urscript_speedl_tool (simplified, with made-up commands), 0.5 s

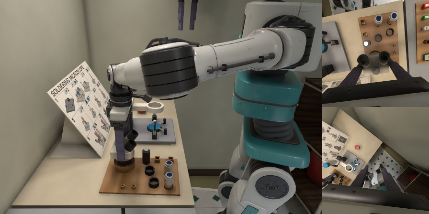R 122 101 1082, 0 100 0, 87 0 49, 53. L -113 448 605, -1 100 0, -1 0 -100, 92. Base. Camera 535, 1 43 90, 100 -3 0

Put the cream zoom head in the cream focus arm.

right: speedl(in_tool([0.000, 0.000, 0.000, 0.00, 0.00, 0.00]), a=5)
right: rq_move(149)
left: speedl(in_tool([0.000, -0.002, -0.065, 0.00, 0.00, 0.00]), a=5)
left: rq_move(92)
set_base([0.000, 0.000, 0.000])
